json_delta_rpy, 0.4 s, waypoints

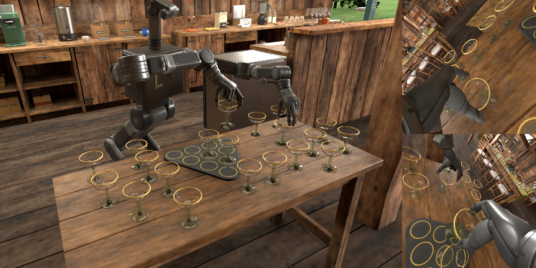R 487 -7 983, 0 0 -100, 91 42 0, 79, tips 16 2 125, 23 98 126, 7 95 125, -10 42 56, -22 41 51. L 645 246 871, 0 0 -100, -82 57 0, 96, tips 15 13 123, 23 -104 125, 6 -106 126, -10 -40 66, -21 -39 60. Base. Camera 1185 -998 1423, -59 68 -43, 76 64 -2

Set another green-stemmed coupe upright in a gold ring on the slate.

{"right": {"position": {"x": -6.4, "y": 10.0, "z": -2.9}, "rotation": {"roll": 0.2, "pitch": 0.3, "yaw": 0.5}, "grip": 0.67, "thumb": {"thumb_x": 2.4, "thumb_y": 42.2, "thumb_z": -5.8}, "index": {"index_x": -0.7, "index_y": -22.2, "index_z": 1.9}, "middle": {"middle_x": -0.4, "middle_y": -22.6, "middle_z": -2.8}, "ring": {"ring_x": -0.2, "ring_y": 0.2, "ring_z": -0.1}, "little": {"little_x": 0.7, "little_y": -0.8, "little_z": 0.7}}, "left": {"position": {"x": 0.0, "y": -0.6, "z": 0.2}, "rotation": {"roll": 0.1, "pitch": 0.0, "yaw": 0.0}, "thumb": {"thumb_x": 0.0, "thumb_y": 0.0, "thumb_z": 0.2}, "index": {"index_x": 0.6, "index_y": -2.8, "index_z": -0.7}, "middle": {"middle_x": 0.0, "middle_y": -0.2, "middle_z": 0.0}, "ring": {"ring_x": 0.0, "ring_y": 0.0, "ring_z": -0.1}, "little": {"little_x": 0.3, "little_y": 0.1, "little_z": 0.1}}}
